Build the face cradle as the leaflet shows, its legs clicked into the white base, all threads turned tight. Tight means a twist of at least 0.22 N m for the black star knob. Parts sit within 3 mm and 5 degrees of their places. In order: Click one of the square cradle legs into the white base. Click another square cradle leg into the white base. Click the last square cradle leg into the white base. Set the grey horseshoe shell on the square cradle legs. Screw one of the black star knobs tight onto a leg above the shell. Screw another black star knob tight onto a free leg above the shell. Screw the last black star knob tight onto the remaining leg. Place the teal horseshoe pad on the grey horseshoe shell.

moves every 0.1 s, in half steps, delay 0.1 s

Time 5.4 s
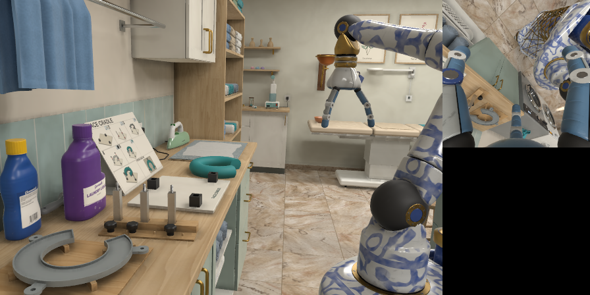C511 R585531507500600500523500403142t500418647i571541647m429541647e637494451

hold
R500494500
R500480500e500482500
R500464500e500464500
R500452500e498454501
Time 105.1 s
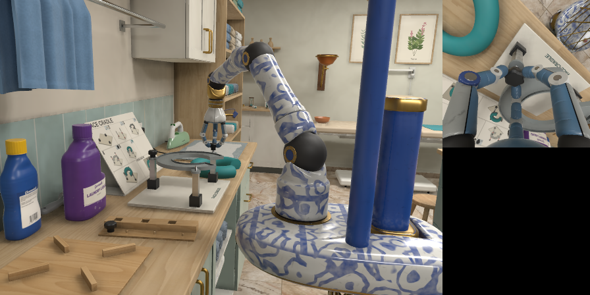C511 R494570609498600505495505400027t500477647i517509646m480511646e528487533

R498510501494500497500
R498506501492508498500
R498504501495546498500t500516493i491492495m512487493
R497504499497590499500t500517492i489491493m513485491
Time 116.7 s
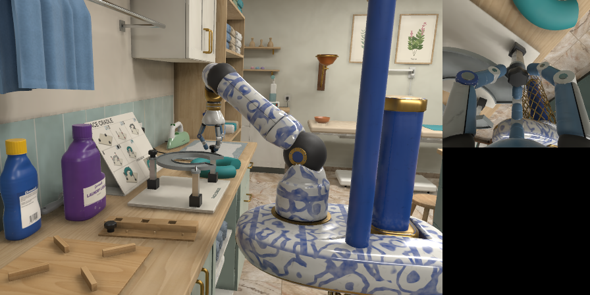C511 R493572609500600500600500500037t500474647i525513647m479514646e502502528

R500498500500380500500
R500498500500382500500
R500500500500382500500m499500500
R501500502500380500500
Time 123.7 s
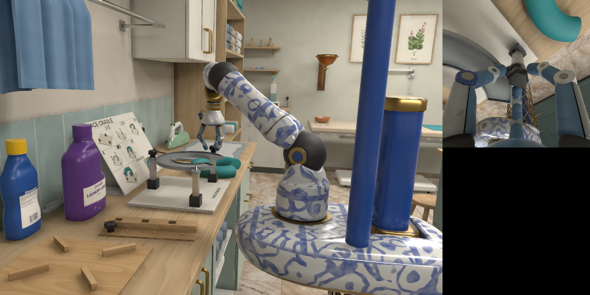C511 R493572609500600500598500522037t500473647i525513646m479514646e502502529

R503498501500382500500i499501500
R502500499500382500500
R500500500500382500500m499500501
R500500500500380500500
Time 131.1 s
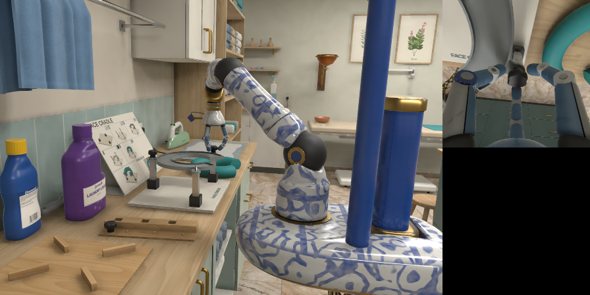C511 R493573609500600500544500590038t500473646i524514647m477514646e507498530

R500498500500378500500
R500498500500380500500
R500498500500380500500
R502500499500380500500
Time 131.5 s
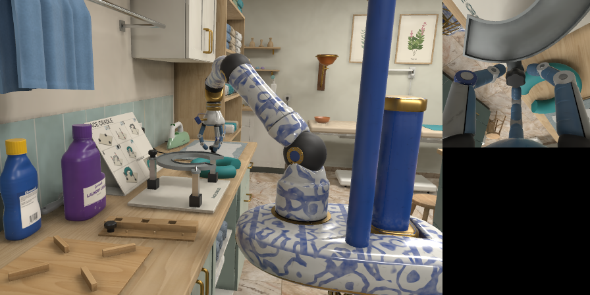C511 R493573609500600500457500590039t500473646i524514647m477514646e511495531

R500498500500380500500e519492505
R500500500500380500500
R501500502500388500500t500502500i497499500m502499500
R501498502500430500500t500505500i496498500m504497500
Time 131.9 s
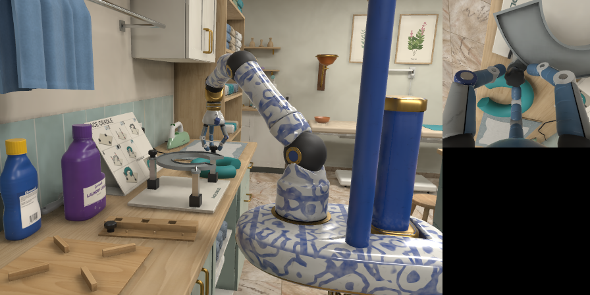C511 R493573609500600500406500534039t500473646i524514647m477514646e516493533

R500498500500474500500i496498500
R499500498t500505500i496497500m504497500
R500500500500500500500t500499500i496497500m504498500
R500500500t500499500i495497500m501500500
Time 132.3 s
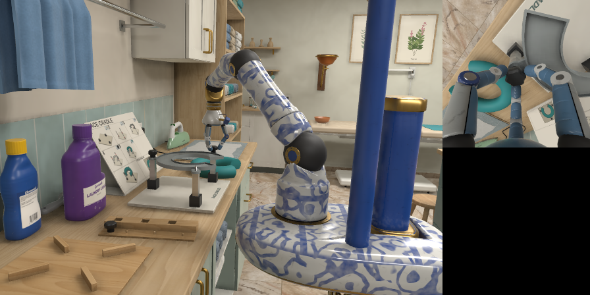C511 R493572609500600500400500492030t500476647i520511647m480511647e518492533

Rt500512496i487493494m513493494
Rt500523490i476487485m524486485
R500500500500508500500t500523489i476486484m525486484
R500500500500544500500
R500500500500586500500t500520490m524485485
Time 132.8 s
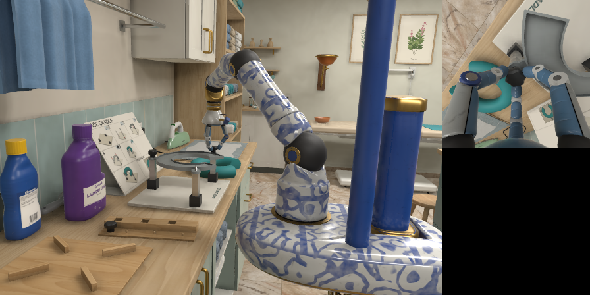C511 R493573609500600500400500494026t500478647i517510646m482511646e518493533

R499500498500606500500t500522489i475485483m525484483
R499500498500608500500t500524487i472483480m528482480e475510491
R499500498500608500500t500527485i470482477m531481477
R499500498500610500500t500528484i468481475m532480475
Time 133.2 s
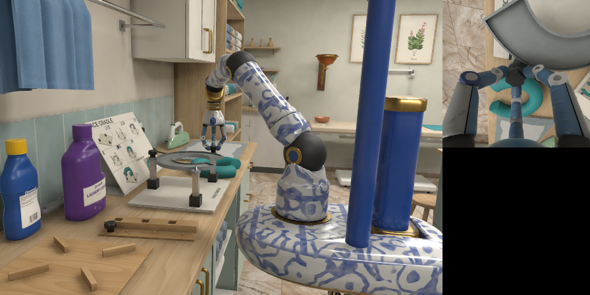C511 R493573609500600500420500559026t500478646i517510646m482511646e514494532

R499500498500610500500
R499500498500610500500i469481476
R499500498500608500500
R498500496500608500500
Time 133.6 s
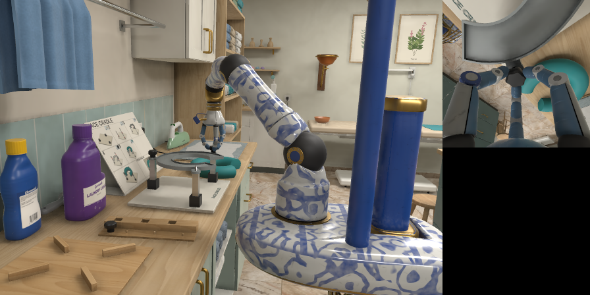C511 R493573610500600500488500599025t500479646i517511646m482511646e510496531

R498500496500610500500e476516493
R498502496500610500500
R498502496500608500500
R498502496498608501500
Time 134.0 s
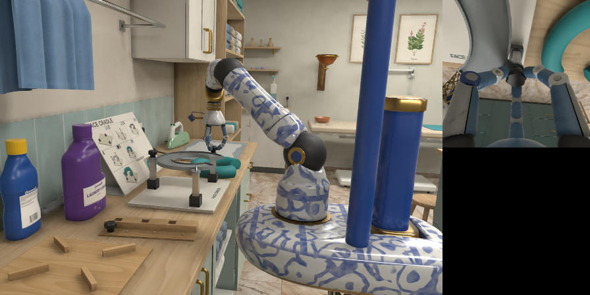C511 R493573610500600500563500578025t500479646i517511646m482511646e505499529

R498502496498610501500
R498502496500610500500e477520496
R496502497500610500500
R496502497498608501500t500526485i467481475m530477476
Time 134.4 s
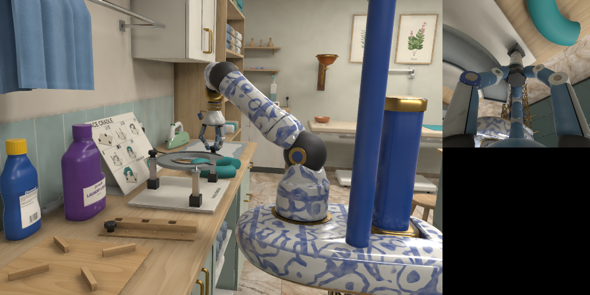C511 R493573610500600501600500508026t500479646i518510646m483512646e502503529

R496502497498608501500
R497502499497602499500i464484474m526475477
R497502499499566498500i462486474m524474478
R500502500500526500500i460489474m521472479
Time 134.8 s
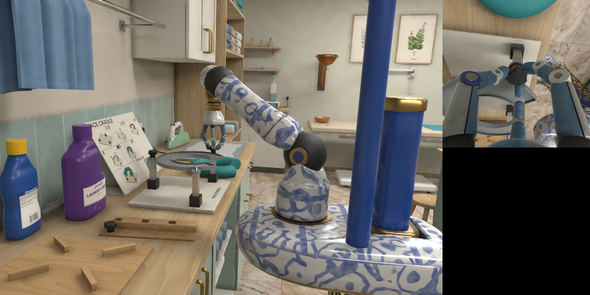C511 R493573609500600500577500437026t500479646i523506646m489515645e499506528

hold
Ri458491474m519470479
Rt500520490i466489481m518477484
Rt500507497i488497496m506492496
Rt500499500i500500501m500501500
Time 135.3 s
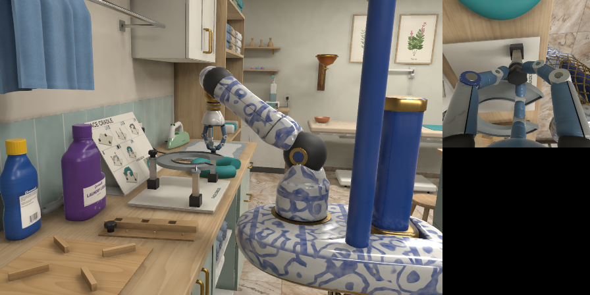C511 R493573609500600501571501429027t500479646i524505646m489515645e498506528

Rt500499500i501501500m499501500
R501502502t500499500i501501500m498500500
Rt500499500m498500500
Rt500496500i502504500m493501500
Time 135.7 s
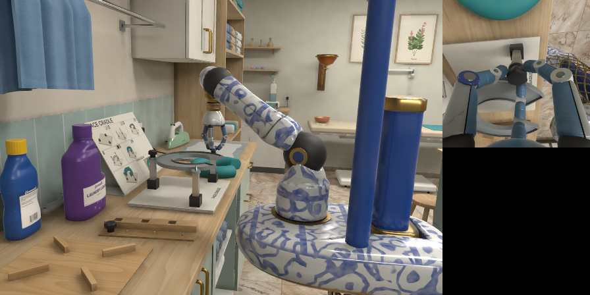C511 R493573609500600500570500428032t500476646i526506647m488517645e498506528

Rt500494500i501506500m490501501
Rt500496500i499506500m490498501
Rt500499500i498504500m494497501
Rm497497501
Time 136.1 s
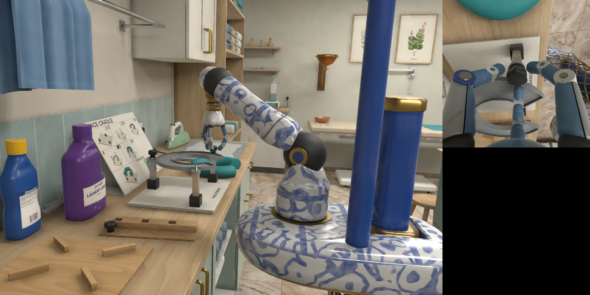C511 R493573609500600500570500428041t500471646i526512647m478516646e498506528

Ri499501500
R500496500500498500500i499501500
R500486500
R498474496500496500500e499496498
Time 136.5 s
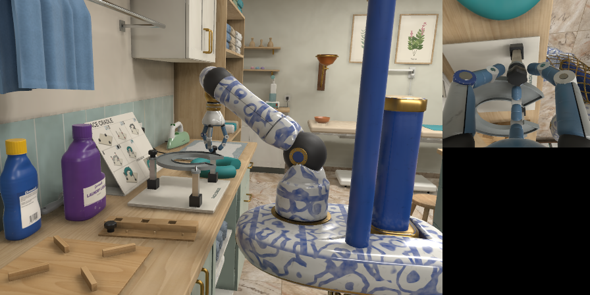C511 R493572609500600500570500429041t500472646i525514647m476514647e498506528

R489464481500480500500m499500500
R478462460500460500500
R462474432500434500500
R450490413500416500500
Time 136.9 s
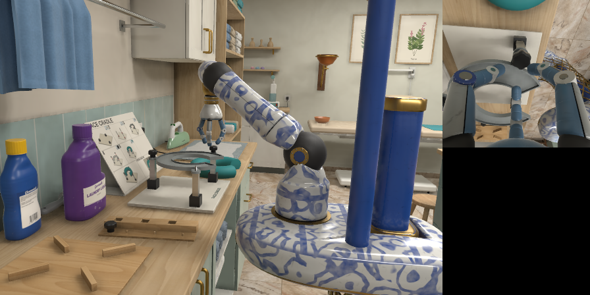C511 R491566605500600500580501440041t500472646i525514647m475514647e498502524

R444498407499408498500
R444498407499406498500
R445500405499404498500e508462427
R445500405498404501500e513466433
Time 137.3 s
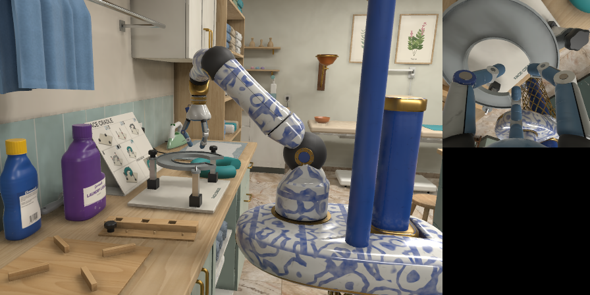C511 R478565584500600501600500510041t500472646i525514647m475514647e498492507

R445498405498406501500
R446498406499406498500
R446498406499406498500
R444500407498406501500
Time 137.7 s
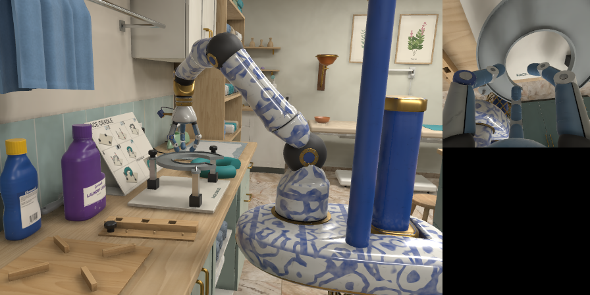C511 R468565566500600501575499566041t500472646i525514647m475514647e502485493

R444500407498406501500
R446500406500406500500
R446500406500406500500
R447502408497406499500
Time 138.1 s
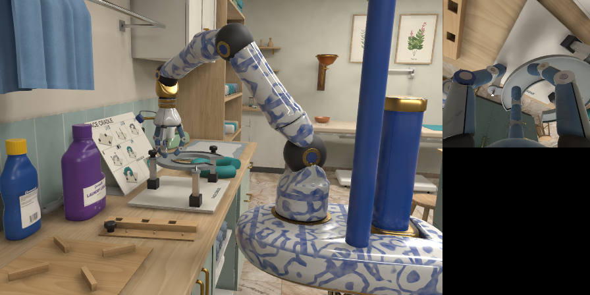C511 R456565546500600501515499599041t500472646i525514647m475514647e508480486

R448510410497406499500e500500479
R447518413500406500500
R448530414500406500500
R452538417498406501500
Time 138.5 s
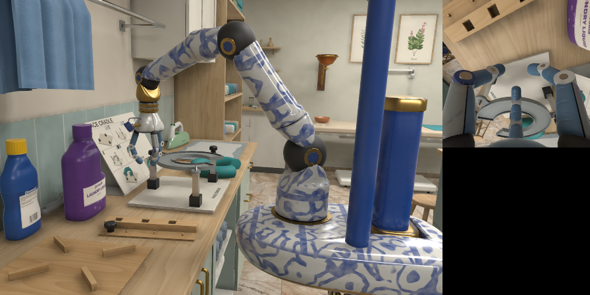C511 R444568524500600501441499580041t500472646i525514647m475514647e509479481

R454550420498406501500
R454556420498406501500
R453560423498406501500
R454558425498408501500
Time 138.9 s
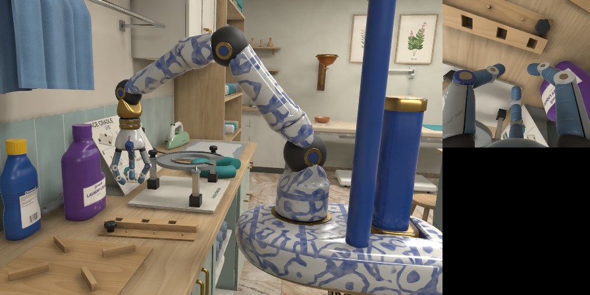C511 R434579506501600500403500523041t500472646i525514647m475514647e504483479

R459556429501414502500
R463550436499422503500
R474536453498442501500e478524489
R486522474498466501500
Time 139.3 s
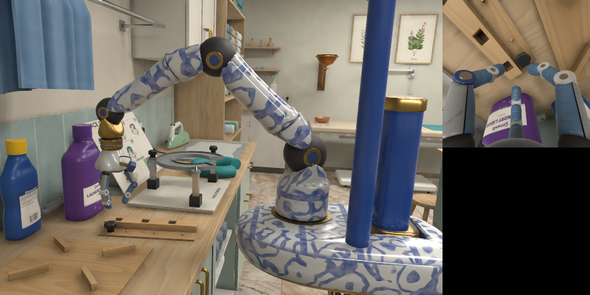C511 R426589493500600501405500468041t500472646i525514647m475514647e497489477

R493508488499484503500
R498502496
R500500500500500500500
hold
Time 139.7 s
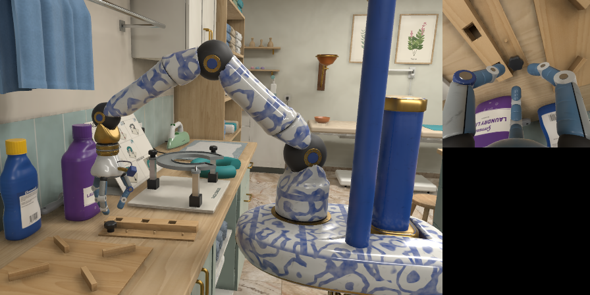C511 R424592490500600500412500453041t500472646i525514647m475514647e495491476

hold
R501508502500502500500t500502500i499499500m502499500
R501516502500504500500t500503499i495497498m505497498
R498530501500504500500t500501500i499499500m502499500
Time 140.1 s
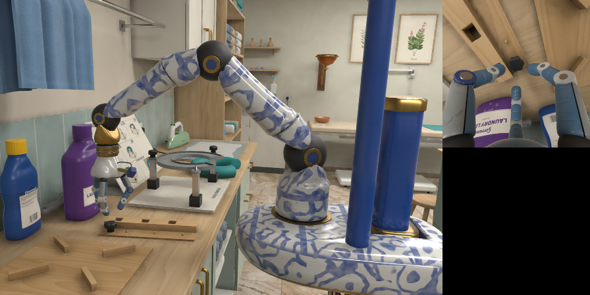C511 R424594490500600500411500454039t500473646i524514647m476514647e495491476

R498538501500504500500t500503499i494497498m505497498
R500538500500504500500t500499501i501501501m499501501
R500532500t500501501i499500501m501500501
R500526500t500503501i498499501m502499501
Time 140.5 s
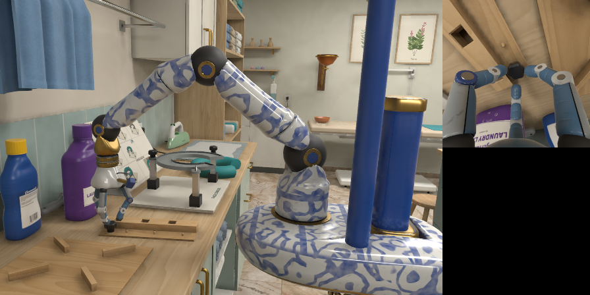C511 R424601490500600500410500457034t500474646i521512646m479512646e492495476

R500520500t500505500i496498500m504498500
R500512500t500505500i495497500m504497500
Rt500501499i498499499m501499499
Rt500507497i491495496m508495496
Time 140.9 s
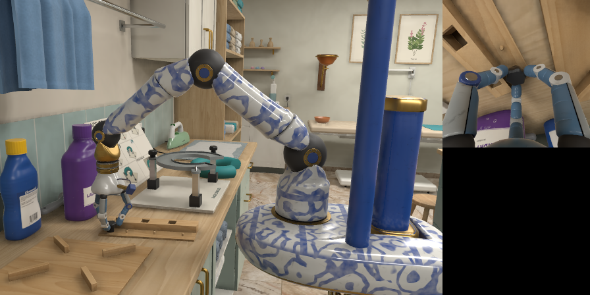C511 R424605490500600500410500457029t500477647i519511647m481512647e491496476

Rt500513494i484490491m516491491
Rt500517492i480488488m520488489
R500498500t500516493
R500486500m519489490
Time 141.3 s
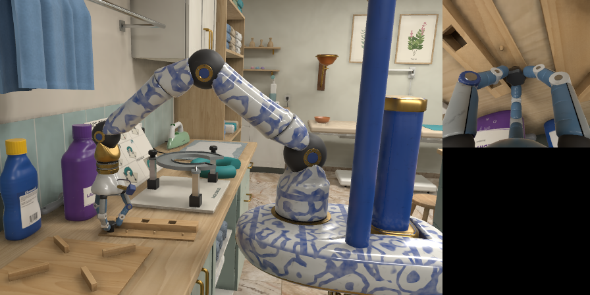C511 R424605490500600500410500457027t500478646i518511646m482511646e490497476

R500470500
R503448501i481489490
R507430505500498500500
R519424517500486500500
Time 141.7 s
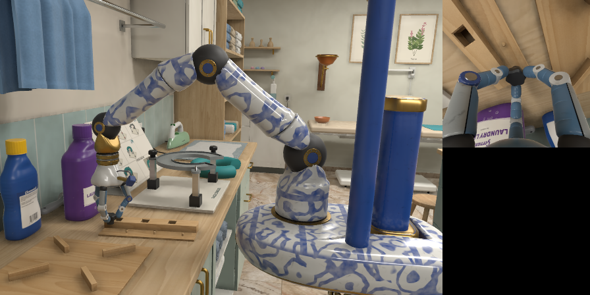C511 R424599490500600500410500457027t500478646i518511646m482511646e493494476

R533426530500472500500
R554436548500456500500
R569444558502444499500
R575448566501438497500
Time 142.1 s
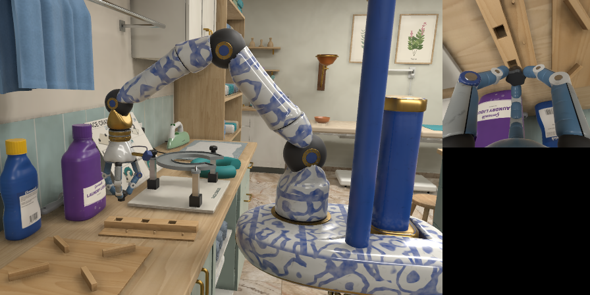C511 R433582498499600500423499436027t500478646i518511646m482511646e503484481

R575450566501436497500
R578450567501436497500
R578452567501438497500
R579458568501436497500
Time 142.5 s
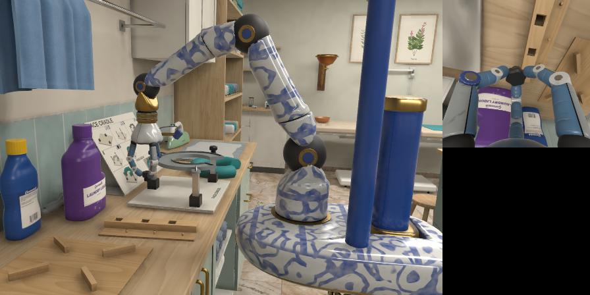C511 R449571511499600500460500408027t500478646i518511646m482511646e518474488

R580466570501436497500
R583476573501436497500
R583484573502436499500
R579494568502440499500
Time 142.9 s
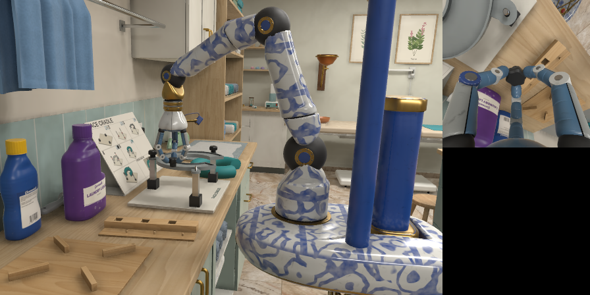C511 R466565526499600500506500400027t500478646i518511646m482511646e531469492

R570502560501448497500
R549504544501462497500
R532504528502476499500
R516502512500488500500
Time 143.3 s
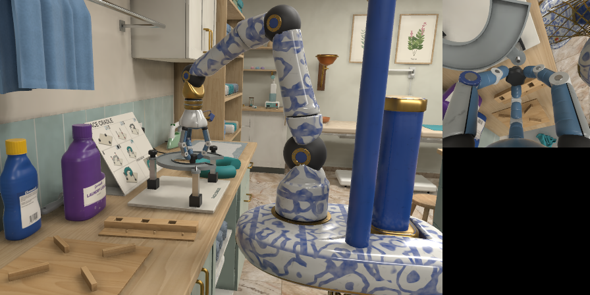C511 R478565537500600500537500407027t500478646i518511646m482511646e538467494

R505500504
hold
hold
R502506499502500499500
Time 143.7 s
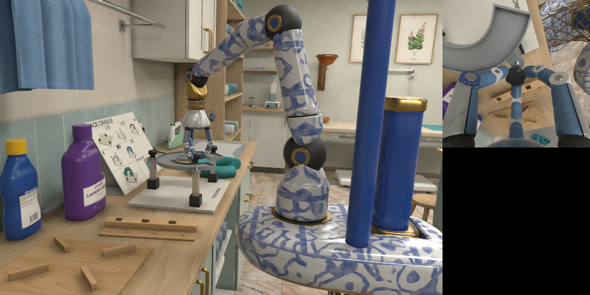C511 R480565539499600500542500409027t500478646i518511646m482511646e539467494

R504514500503500501500
R504516498
R502514499
R500514500
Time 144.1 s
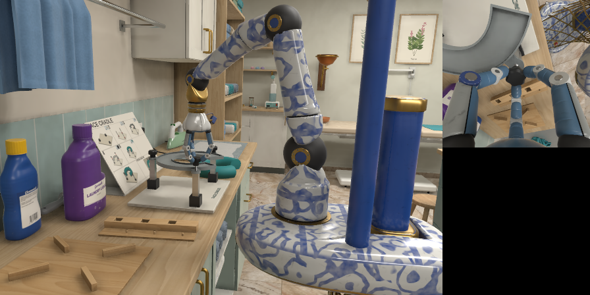C511 R481568539499600501542501409027t500478646i518511646m482511646e539467494

R500514500i481488489m519490490
R500512500
R500512500499508498500
R498508501497548499500
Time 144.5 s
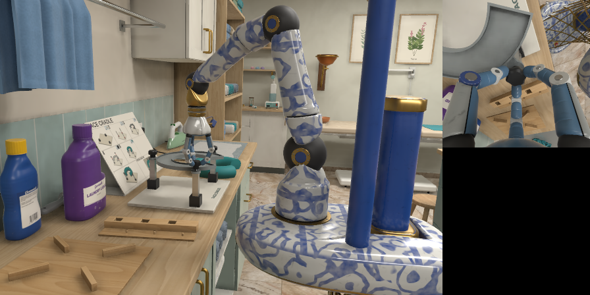C511 R481571539499600501542501409027t500478646i518510646m482511646e537468494

R497504499498590501500
R499504498500612500500
R499504498500618500500
R500504500500618500500
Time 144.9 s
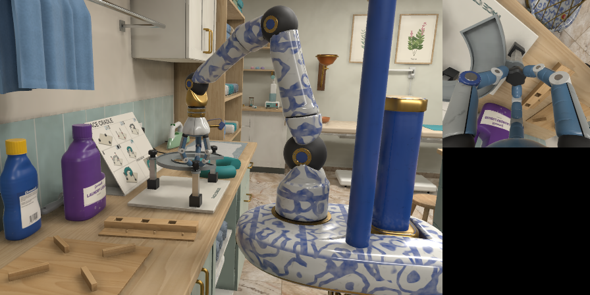C511 R481571539500600500479500402026t500478646i519510646m483511645e536468494

R500504500498618501500e489500492
R499504498498618501500
R499504498500618500500i480489489m517488490
R499504498500616500500
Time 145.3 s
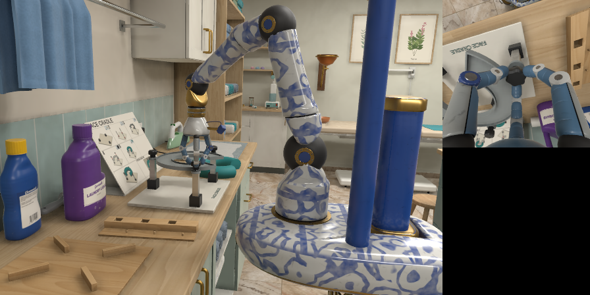C511 R481571539500600500412500453026t500478646i519510646m482511645e535468493

R499504498498616501500
R499504498498618501500
R499504498500618500500
R499504498500618500500
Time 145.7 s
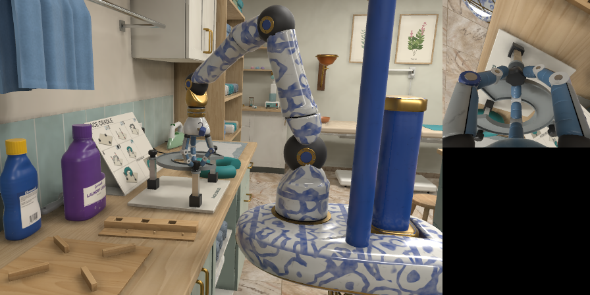C511 R481571539500600500406500535026t500478646i518510646m482511646e534468492

R501504497500618500500
R501504497500618500500
R499506498500618500500e489504488
R499506498501618502500
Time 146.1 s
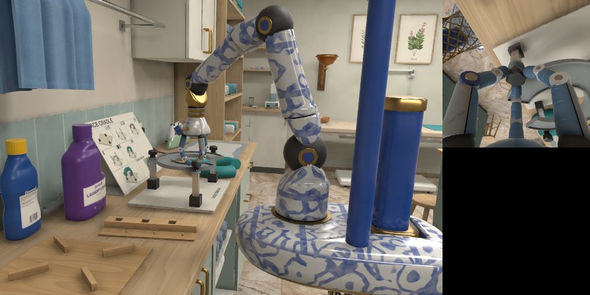C511 R481571539500600500466500594026t500479646i518511646m482511646e533468491

R498504496501618502500
R499504498498618501500
R499506498500616500500
R498506496500616500500e483504482
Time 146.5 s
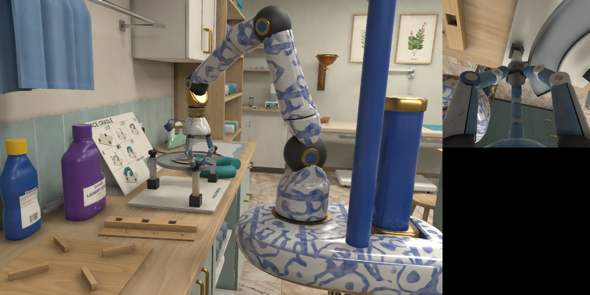C511 R481571539500600500549500587026t500479646i518511646m482511646e531469489

R500506496500618500500
R498506496500618500500
R498506496500618500500
R498506496499618498500
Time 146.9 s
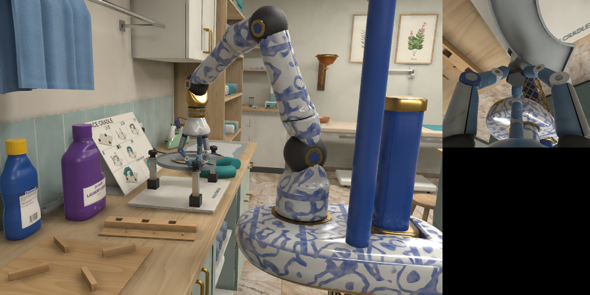C511 R481571539500600500595500531026t500479646i518511646m482511645e528469485

R498506496499610498500
R498506496500570500500
hold
hold
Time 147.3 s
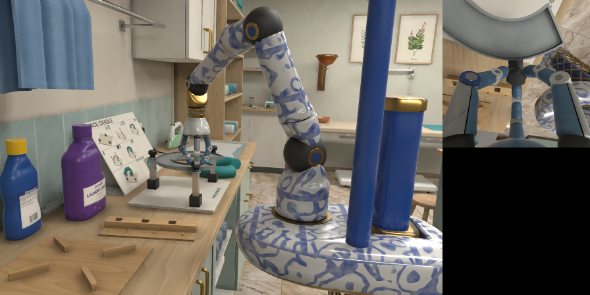C511 R481571539500600501591500459026t500479646i519510646m482511645e525471481

hold
Rt500508497i489495495m509494496
R498506496499496498500t500499500i499500500m501500500
R498506496499490498500i501500500m499500500
R499506498500476500500t500498500i501500500m498501500
